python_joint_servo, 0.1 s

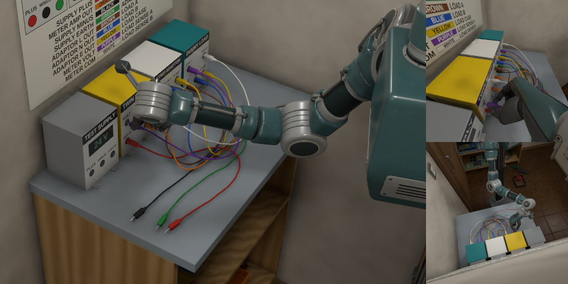R joints 24 15 -18 87 -23 -103 133, 584 -295 105, 52 -14 -84, -42 -90 -10, 0, tips 15 36 124, 17 57 125, 7 45 63, -10 43 56, -22 41 51. Torso joints 859. Base. Camera 216 921 1104, 12 -76 -63, -98 -21 6
arm.servo_j([0.419, 0.266, -0.310, 1.516, -0.395, -1.800, 2.314])
arm.gripper.move(0.000)
arm.move_thumb(0.015, 0.036, 0.124)
arm.move_index(0.017, 0.057, 0.125)
arm.move_middle(0.007, 0.045, 0.063)
arm.move_ring(-0.010, 0.043, 0.056)
arm.move_little(-0.022, 0.041, 0.051)
torso.move(0.859)
base.move(0.000, 0.000, 0.000)

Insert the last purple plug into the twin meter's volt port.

arm.servo_j([0.421, 0.266, -0.310, 1.512, -0.395, -1.794, 2.315])
arm.move_thumb(0.020, 0.061, 0.113)
arm.move_index(0.021, 0.031, 0.113)
arm.move_ring(-0.010, 0.044, 0.056)
arm.move_little(-0.021, 0.041, 0.051)
